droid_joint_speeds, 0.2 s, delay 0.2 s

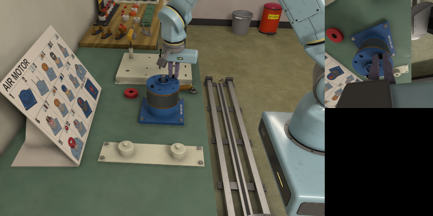R joints 20 33 -12 114 0 38 50, 464 -225 112, 0 -2 -100, -99 13 0, 8. Torso joints 586. Base. Camera 463 624 574, 3 -81 -58, -100 -5 2

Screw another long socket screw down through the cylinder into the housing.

[-0.46, 0.10, -0.65, 0.04, 0.60, 0.13, 1.55, 1.00, 0.000, 0.000, 0.000, 0.00]
